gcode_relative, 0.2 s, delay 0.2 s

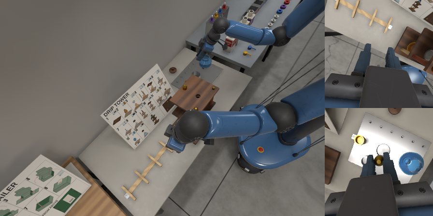R 609 -163 209, 41 2 -91, 6 -100 0, 19. L 685 424 363, 33 -9 -94, -26 -97 0, 33. Base. Camera 611 629 988, 18 -47 -86, -98 -15 -12

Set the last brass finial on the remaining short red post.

T1 G91 G1 X-11.0 Y38.7 Z24.7 A-0.1 B-0.1 C3.8 S1.3
